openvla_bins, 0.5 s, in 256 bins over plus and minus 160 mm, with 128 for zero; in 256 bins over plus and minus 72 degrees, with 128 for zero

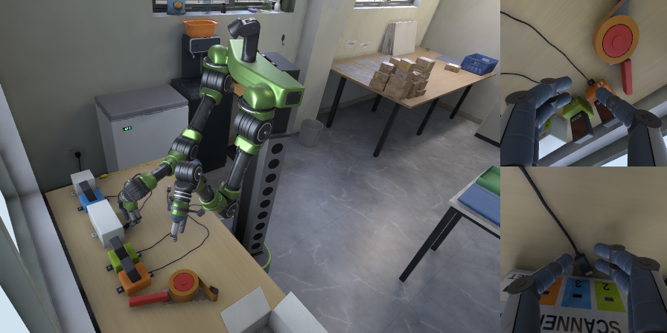R -522 232 1366, -14 79 60, 78 46 -43, 27, tips 0 -23 146, 12 22 147, -12 22 147. L -264 242 1132, -21 84 50, -9 50 -86, 30, tips 0 24 145, 12 -23 147, -12 -23 147. Base. Camera 1906, 13 -79 -60

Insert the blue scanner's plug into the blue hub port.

122 136 125 129 121 123 56 128 128 128 128 128 128 128 128 128 128 128 128 128 128 128 62 128 128 128 128 128 128 128 128 128 128 128 128
